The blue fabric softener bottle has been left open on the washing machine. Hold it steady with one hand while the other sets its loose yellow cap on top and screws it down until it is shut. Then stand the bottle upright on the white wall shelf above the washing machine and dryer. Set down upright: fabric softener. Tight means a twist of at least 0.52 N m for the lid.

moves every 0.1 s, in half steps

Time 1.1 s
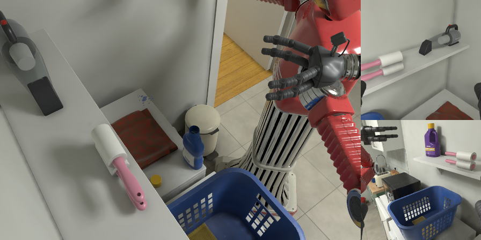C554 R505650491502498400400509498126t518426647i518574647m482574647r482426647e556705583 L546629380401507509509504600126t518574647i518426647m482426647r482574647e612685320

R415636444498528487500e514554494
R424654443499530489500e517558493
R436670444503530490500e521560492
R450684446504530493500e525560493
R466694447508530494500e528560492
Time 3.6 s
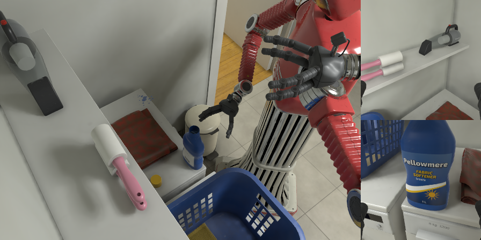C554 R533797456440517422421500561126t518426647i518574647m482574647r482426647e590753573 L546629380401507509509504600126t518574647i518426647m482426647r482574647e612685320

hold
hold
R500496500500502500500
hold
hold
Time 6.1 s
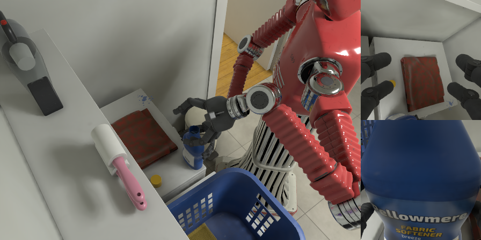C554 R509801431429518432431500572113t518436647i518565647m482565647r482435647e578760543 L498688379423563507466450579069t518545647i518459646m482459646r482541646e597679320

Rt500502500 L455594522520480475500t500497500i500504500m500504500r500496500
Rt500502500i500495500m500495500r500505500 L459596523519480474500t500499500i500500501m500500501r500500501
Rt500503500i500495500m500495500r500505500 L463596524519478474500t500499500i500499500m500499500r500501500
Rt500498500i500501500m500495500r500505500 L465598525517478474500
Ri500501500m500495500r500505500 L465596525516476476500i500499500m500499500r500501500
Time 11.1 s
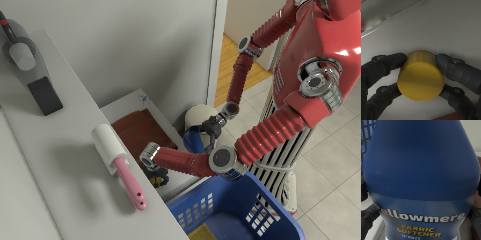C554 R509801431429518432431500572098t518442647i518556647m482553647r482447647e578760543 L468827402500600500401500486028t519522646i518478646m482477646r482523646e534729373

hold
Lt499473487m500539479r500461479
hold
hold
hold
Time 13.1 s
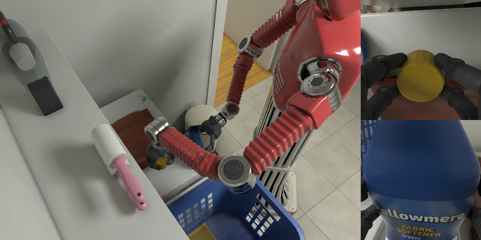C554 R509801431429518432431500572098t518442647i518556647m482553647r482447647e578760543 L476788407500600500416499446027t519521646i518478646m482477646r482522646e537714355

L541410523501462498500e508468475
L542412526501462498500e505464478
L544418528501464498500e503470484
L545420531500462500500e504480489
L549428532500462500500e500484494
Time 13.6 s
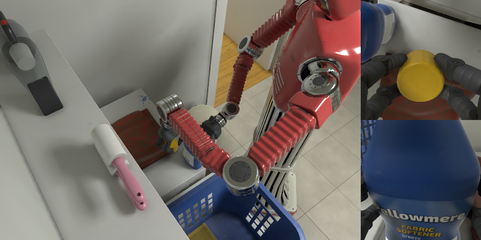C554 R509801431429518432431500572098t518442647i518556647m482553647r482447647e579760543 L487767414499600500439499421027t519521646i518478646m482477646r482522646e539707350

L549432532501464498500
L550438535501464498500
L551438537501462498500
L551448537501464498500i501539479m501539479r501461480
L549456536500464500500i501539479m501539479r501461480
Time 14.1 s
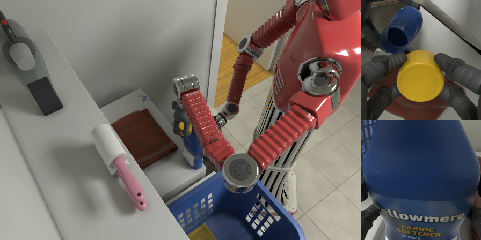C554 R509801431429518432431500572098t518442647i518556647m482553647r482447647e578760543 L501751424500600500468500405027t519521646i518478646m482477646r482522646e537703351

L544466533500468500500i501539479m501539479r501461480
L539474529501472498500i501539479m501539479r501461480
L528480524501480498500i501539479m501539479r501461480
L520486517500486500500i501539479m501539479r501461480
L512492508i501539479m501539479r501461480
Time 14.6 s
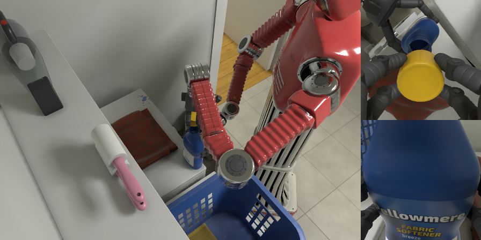C554 R509801431429518432431500572098t518442647i518556647m482553647r482447647e578760543 L508746430500600500488500401027t519521646i518478646m482477646r482522646e534703354

Li501539479m501539479r502461480
Li502539479m502539479r502461480
Lt498474488i502539479m502539479r502461480
L500500500i502539479m502539479r502461480
L502514501i502539479m502539479r502461480
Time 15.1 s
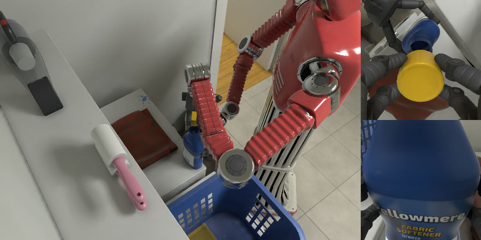C554 R509801431429518432431500572098t518442647i518556647m482553647r482447647e578760543 L509747430500600500488500401028t519521646i518478646m482477646r482522646e534703354

L502530501500498500500i502539479m502539479r502461480
L502546501i502539479m502539479r502462480
L503554499i502539479m502539479r502462480
L503548499i502539479m502539479r502462480
L501534498i502539479m502539479r502461480
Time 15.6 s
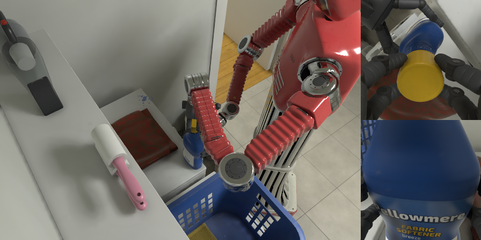C554 R509801431429518432431500572098t518442647i518556647m482553647r482447647e578760543 L509759430500600500489500401028t519521646i518478646m482477646r482522646e536708353

L502528501i502539479m502539479r502461480
L502524501i502539479m502539479r502462480
L502512501i502539479m502539479r502462480
Li502539479m502539479r502462480
Li502539479m502539479r502462480
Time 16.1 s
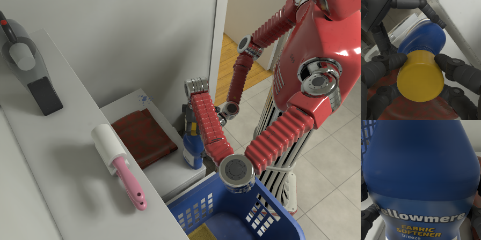C554 R509801431429518432431500572098t518442647i518556647m482553647r482447647e578760543 L509764430500600500489500401028t519521646i518478646m482477646r482522646e537710354

Li502539479m502539479r502462480
L501500498i502539479m502539479r502462480
L501510498i502539479m502539479r502462480
L502522501i502539479m502539479r502462480
L502526501i502539479m502539479r502462480
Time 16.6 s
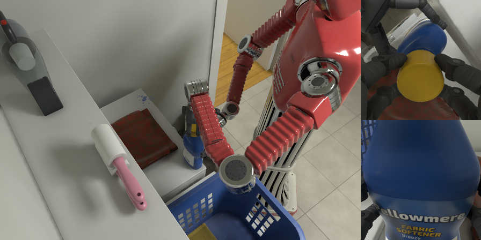C554 R509801431429518432431500572098t518442647i518556647m482553647r482447647e578760543 L509767430500600500489500401028t519521646i518478646m482477646r482522646e537711354

L502522501500508500500i502539479m502539479r502462480
L502514501500546500500i502539479m502539479r502462480
L500504500502588501500i502539479m502540479r502462480e496484499
L500502500500608500500i502539479m502539479r502461480
L501502503500612500500i502539479m502539479r502461480
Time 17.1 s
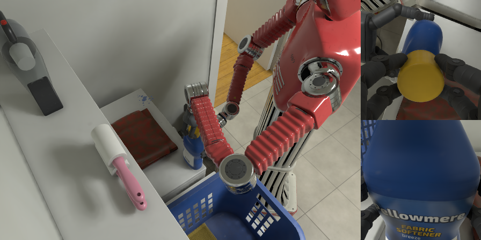C554 R509801431429517432431501572098t518442647i518556647m482553647r482447647e578760542 L509769430500600500433500426028t519521646i518478646m482477646r482522646e537709353

L501502503500612500500i502539479m502539479r502461480
L501502503500614500500i502539479m502539479r502461480
L501502503500616500500i502539479m502539479r502461480
L501502503502614501500i502539479m502539479r502461480
L501502503502614501500i502539479m502539479r502461480
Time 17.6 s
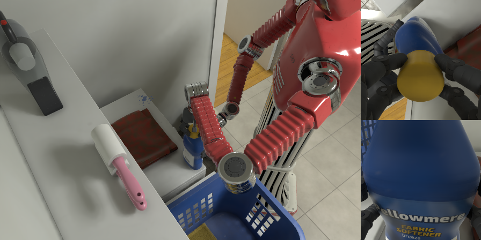C554 R509801431429517432431501572098t519442647i518556647m482553647r482447647e579760542 L509769430500600500402500519028t519521646i518478646m482477646r482522646e536707353

L502502501500616500500i502539479m502539479r502461480e496484499
L504502501500612500500i502539479m502539479r502461480
L502502501500612500500i502539479m502539479r502461480
L504502501500614500500i502539479m502539479r502461480
L502502501500614500500i502539479m502539479r502461480
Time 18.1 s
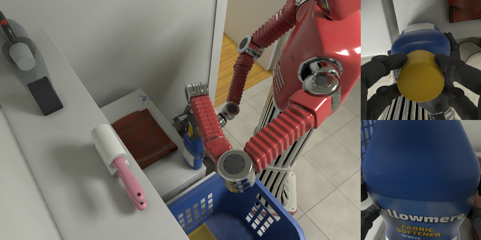C554 R510801431429517432431501572098t518442647i518556647m482553647r482447647e579760542 L509769430500600500466500594027t519521646i518478646m482477646r482522646e535704353

L502502501500614500500i502539479m502539479r502461480
L502502501501616498500i502539479m502539479r502461480
L502502501501614498500i502539479m502539479r502461480e496486499
L503502499502614501500i502539479m502539479r502461480
L503502499502614501500i502539479m502539479r502461480
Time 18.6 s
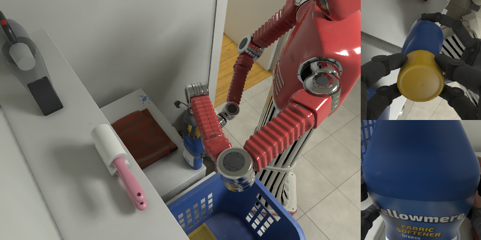C554 R509801431429517432431500572097t518442647i518556647m482553647r482447647e579760542 L509770430499600500563500577027t519521646i518478646m482477646r482522646e534701353

L503502499500616500500i502539479m502539479r502461480
L502502501500614500500i502539479m502539479r502461480
L503502499500614500500i502539479m502539479r502461480
L503502499500614500500i502539479m502539479r502461480e495484503
L503502499498606499500i502539479m502539479r502461480
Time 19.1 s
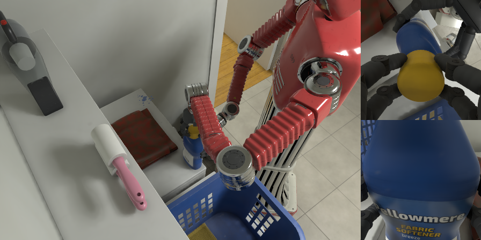C554 R509801431428517433432500573097t518442647i518556647m482553647r482447647e579760542 L509770430499600500599501488027t519521646i518478646m482478646r482523646e534699353

R503498499500498500500 L503500499498572499500i502539479m502539479r502461480
L505500497500532500500i502539479m502539479r502461479
L505500497i502540478m502538479r502461479
Li502540478m502538479r502461479
Rt500524501i500464498m500465497r500536497 Lt498480492i502532486m502530486r502469486
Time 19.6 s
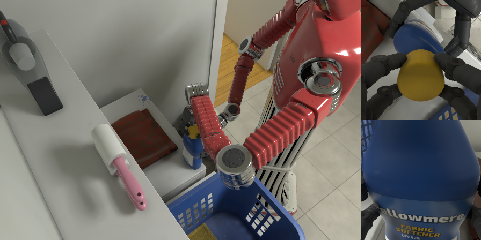C554 R509801431426517435434500575097t519442647i518556647m482553646r482447647e579761542 L509770430499600500595501470027t520521646i518477646m482478646r482523646e534697353

Rt500508501i500488501m500488501r500512501 Lt499493498i501512497m501511497r501489497
Rt500499500i500500501m500500501r500499500 Lt500501500i500500501m500500501r500500501
Ri500501500m500501500 Li500499500m500499500r500501500
Lt499501500
Rt499500500i500498500m500499500r500501500 Li500500499m500499499r500500499
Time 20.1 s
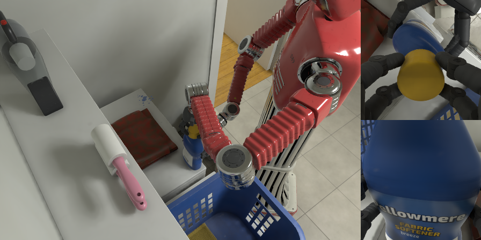C554 R509801431428517433432500573105t519440647i518561646m482557646r482444647e579760542 L509770430499600500595501468032t521522646i518474646m482476646r482525646e534697353

Rt500498500i500499501m500500501r500498500 Lt499503500i500499500m500497500r500502500
Rt500495500i500503501m500505501r500494500 Lt499508500i500494500m500493500r500507500
Rt500493500i500507501m500509501r500489500 Lt498514500i500489500m500487501r500512500
Rt500496500i500507501m500507500r500492500 Lm500487500r500509500
Rt500499500i500503500r500497500 Lt499505500i500495500m500489500r500505500
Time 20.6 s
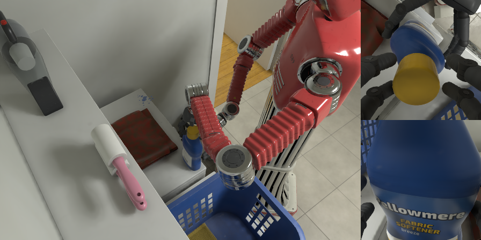C554 R509801431429517432431500572119t518433647i518568647m482565647r482434647e578760542 L509770430500600500594500467055t519536646i518465646m482464646r482535646e534698353

Rt500502500i500498500 Lm500496500
R503498503t500499500i500499500m500501500r500499500 L500498500500494500500t500502500i500498500r500503500
R515498513t500496500i500504500m500505500r500495500 L500496500500454500500t500506500i500494500m500497500r500506500
R528498525t500492500i500508500m500508500r500492500 L502494501500412500500t500509500i500491500m500494500r500509500
R544498541 L502494501500392500500t500511500i500489500m500491500r500511500
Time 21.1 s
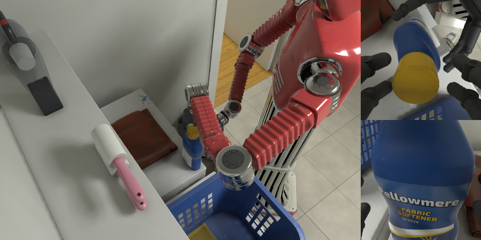C554 R513801435429518432431500572126t518428647i518573647m482572647r482428647e580760546 L509770430500600500600500508069t519543646i518458646m482457646r482542646e534699353

R554496555 L503494499500386500500t500511500i500488500m500489500r500512500
R556498574502502501500r500499500e533490575 L503494499500386500500t500511500i500488500m500489500r500512500
R553498590503504499500 L502494501500386500500t500511500i500488500m500488500r500512500
R542496599503504499500 L501494503500388500500t499511500i500488500m500488500r500512500
R539498604503502499500 L502494501500386500500t499511500i500489500m500488500r500512500e500502500
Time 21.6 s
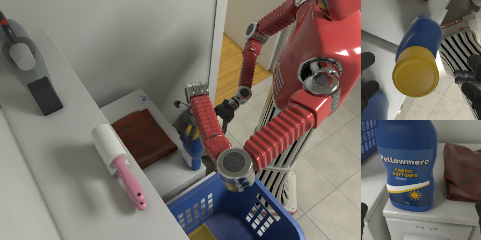C554 R526801457428520434432499574126t518426647i518574647m482574647r482426647e589757566 L509769430500600500544500590105t518560646i518440647m482440647r482560647e535701353

R534496605503502499500 L502494501500388500500t500510501i500489500m500489500r500511500
R534496607503502499500 L500494500500386500500t500509501i500489500m500489500r500511500
R534498605501502498500 L500494500500386500500t500508500i500491500m500492500r500508500
R533498601501502498500 L503494499500396500500m500495500r500505500
R531498589 L503496499500434500500
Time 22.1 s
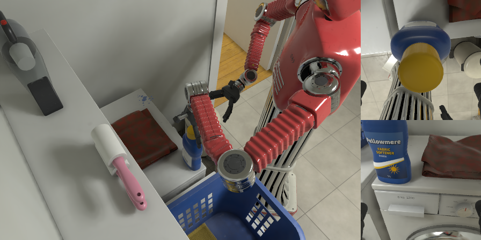C554 R535801485427523436434499575126t518426647i518574647m482574647r482426647e602747587 L509768430500600500450500587126t518573647i518426646m482426646r482574646e535703353

R529498576502502501500e527460546 L500498500500474500500t500501500
R524498558 L500498500
R517496541
R509498519
hold
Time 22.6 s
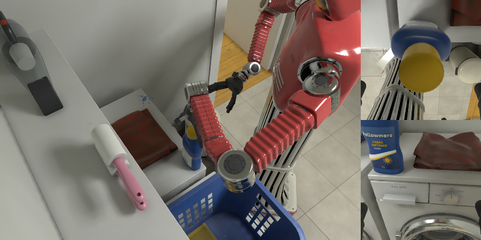C554 R540801496427523436434499575126t518426647i518574647m482574647r482426647e607739596 L509768430500600500446500584126t518574647i518426647m482426646r482574646e535704353

hold
hold
L504502501496500505500
L505508504492500512500
L507514504488500519500
L509518505486500523500
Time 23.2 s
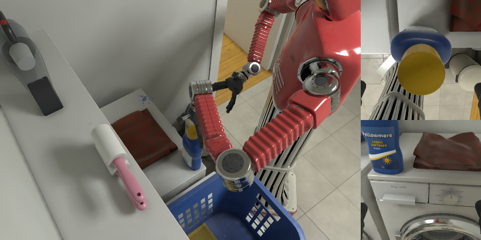C554 R539801496426523436434499575126t518426647i518574647m482574647r482426647e607739596 L509770431492600495446500584126t518574647i518426647m482426646r482574646e534705354

L512520508483500528500
L512522508480500531500
L512524510479500533500
L510524507479500533500
L511524506477500533500e474520555
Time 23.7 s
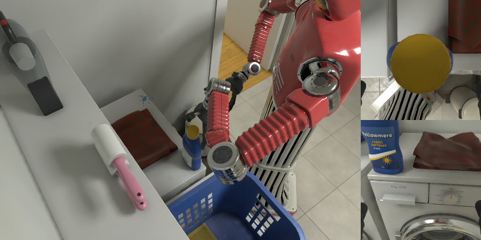C554 R539801496426523436434499575126t518426647i518574647m482574647r482426647e607739596 L511776432465591478446500584126t518574647i518426647m482426646r482574646e530711364

L509524505479500533500e468504561
L505530504478500535500e465500571
L502536501477500533500e467502580
L499540497477500533500e469504585
L495542494480500531500e477506587
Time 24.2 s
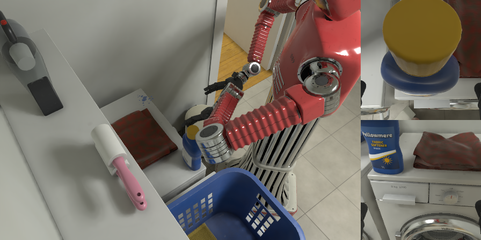C554 R539801496426523436434499575126t518426647i518574647m482574647r482426647e607739596 L511785432440570461446500584126t518574647i518426647m482426646r482574646e521712383

L492546491481500528500e486512579
L490542493484500524500t500498500i500502500m500502500r500498500e493518569
L492534493488500519500t500495500i500505500m500505500r500495500e498518554
L495524494492500512500t500492503i500512504m500512504r500488504e501514538
L499514496496500507500t500499500i500501500m500501500r500499500
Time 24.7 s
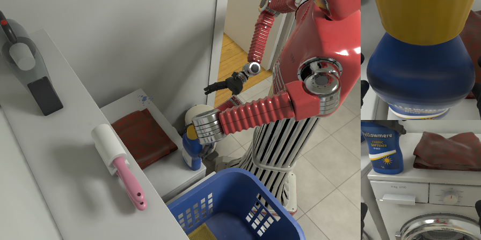C554 R539801496426523436434499575126t518426647i518574647m482574647r482426647e607739596 L508795430428551453446500584122t518569647i518431647m482431647r482569647e519716400

Lt501500500i500501500m500501500r500499500
Lt500492501i500514502m500514502r500486502
Lt500501499i500498499m500498499r500502499
Lt500500498i500499498m500499498r500501498
Lt500499498i500497497m500498497r500506497
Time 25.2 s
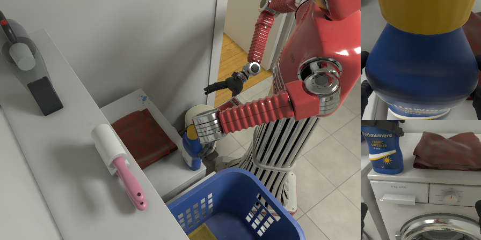C554 R539801496426523436434499575126t518426647i518574647m482574647r482426647e607739596 L508796430427550453446500584117t519567647i518435648m482435648r482566648e519717400

Lm500501499r500503499
Lt500494501i500504500m500504500r500503500
Lt500495500i500505500m500505500
Li500505500
Lt500500499i500505500m500504500
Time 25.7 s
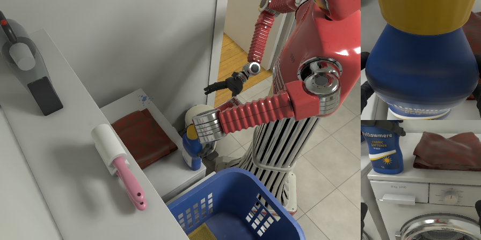C554 R539801496426523436434499575126t518426647i518574647m482574647r482426647e607739596 L508795430427550453446500584105t519561646i518440647m482440647r482569647e519717400

Lt500501501i500503501r500497501
Lt500488502i500520501m500521501r500478504
Lt500473502i500538499m500538499r500459503
Lt500466499i500549494m500549494r500451499
Lt500467499
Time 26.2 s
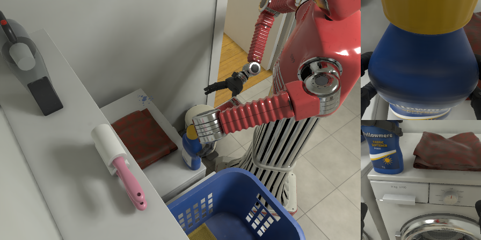C554 R539801496426523436434499575126t518426647i518574647m482574647r482426647e607739596 L508795430427550453446500584097t519558648i518445647m482445647r482560649e519716400

hold
hold
Lr500456498
hold
L502494501
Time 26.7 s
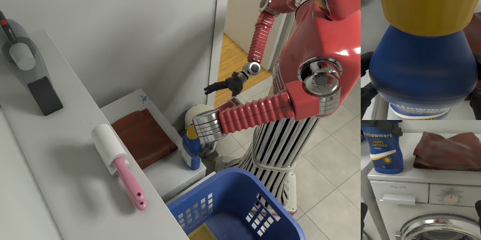C554 R539801496426523436434499575126t518426647i518574647m482574647r482426647e607739596 L508795430427550453446500584096t519558648i518446648m482446647r482559649e519716400

L502480501e491478510
L500460500e483456515
L494434500e477430520
L491416495e480422504
L484398491e484414484
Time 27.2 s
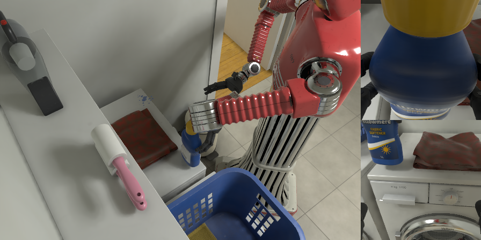C554 R539801496426523436434499575126t518426647i518574647m482574647r482426647e607739596 L507784429427550454446500584096t519558648i518446648m482446647r482559649e515704403

L479392485e488404477
L474390483e493392481
L471388485e501390471
L471388485500498500500
L470388482
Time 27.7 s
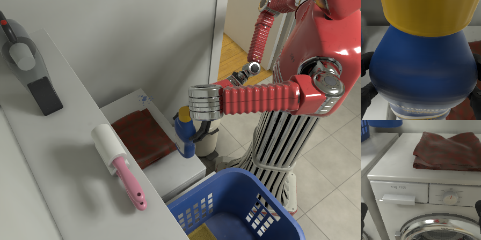C554 R539801496426523436434499575126t518426647i518574647m482574647r482426647e607739596 L500756425427551453446500584096t519558648i518446648m482446647r482559649e515677394

L471392480
L468392482499498502500
L466388483
L466392481e542428454
L465390478
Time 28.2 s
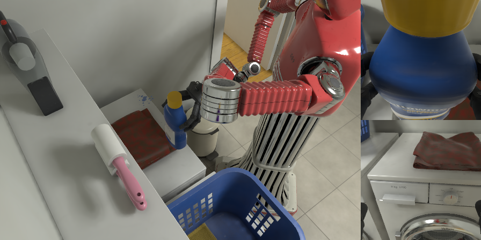C554 R539801496426523436434499575126t518426647i518574647m482574647r482426647e607739596 L490729420428551452445500583096t519558648i518446648m482446647r482559649e523656379

L465390478499498502500
L464390480
L464392480
L462392480e543462463
L462392480e540464473
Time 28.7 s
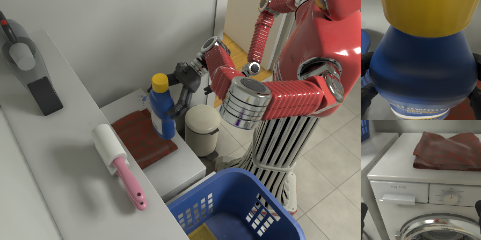C554 R539801496426523436434499575126t518426647i518574647m482574647r482426647e607739596 L480702414429551452444500583096t519558648i518446648m482446647r482559649e535644367

L464392480e538466478
L464392480t499469499i501545494m501546494r501457498e534470484
L464392480499498502500i501545494m501546494r501457498e529474488
L464390480i501545494m501546494r501457498e525474493
L464390480i501545493m501546493r501457498e521474498
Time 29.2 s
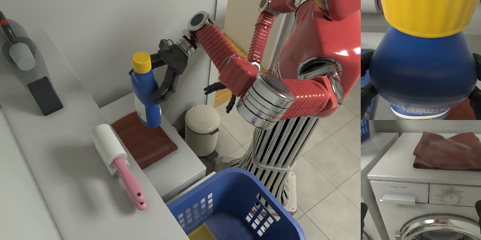C554 R539801496426523436434499575126t518426647i518574647m482574647r482426647e607739596 L469675409429550451443500582096t519558648i518446648m482446648r482559649e543636363

L466392481i501545493m501546493r501457498e518476503
L467392483i501545493m501546493r501457498e516476509
L469396484i501545493m501546493r501457498e512476514
L473406485i501545493m501546493r501457498e507478517
L479420487i501545493m501546493r501457498e505482516
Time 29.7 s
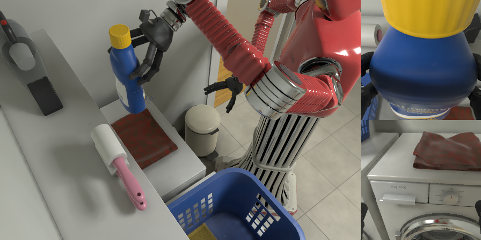C554 R539801496426523436434499575126t518426647i518574647m482574647r482426647e607739596 L460649404429551451443500582096t519558648i518446648m482446648r482559649e547630365

L484438491i501545493m501546493r502457498e503486516
L489454494i501545493m501545493r502457498
L497472497i501545493m501546493r502457498
L503486499i502545493m502546493r502457498
Li502545493m502546493r502457498
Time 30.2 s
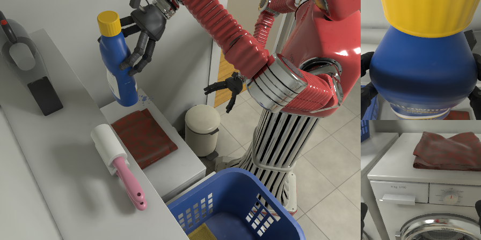C554 R539801496426523436434499575126t518426647i518574647m482574647r482426647e607739596 L456640402429550451443500582096t519558648i518446648m482446648r482560649e547628367

Li502545493m502546493r502457498
L506494502500498500500i502545493m502546493r502457498
Li502545493m502546493r502457498
L499494497i502545493m502546493r502457498
L487492488i502545493m502546493r502457498
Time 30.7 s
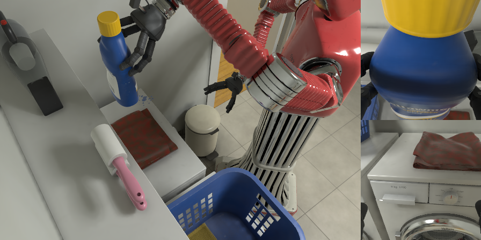C554 R539801496426523436434499575126t518426647i518574647m482574647r482426647e607739596 L456640402429550450443500582096t519558648i518446648m482446648r482560649e547628368

L470494476i502545493m502546493r502457498
L456496465i502545493m502546493r502457498
L444498459i502545493m502546493r502457498
L433496452i502545493m502545493r502457498
L429496446i502545493m502545493r502457498
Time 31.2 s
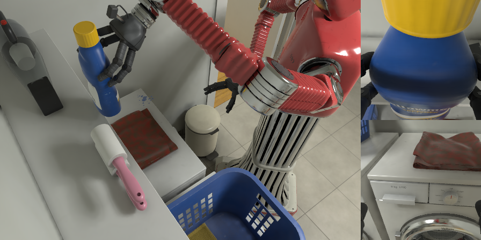C554 R539801496426523436434499575126t518426647i518574647m482574647r482426647e607739596 L442641392430551450442500582096t519558648i518446648m482446648r482560649e543631368

L428496444t498469498i502545493m502545493r502457498
L430496449i502545493m502546493r502457498
L438494456i502545493m502546493r502457498
L455500469t499469499i502545494m502546493r502457498
L472506481i502545494m502546493r502457498
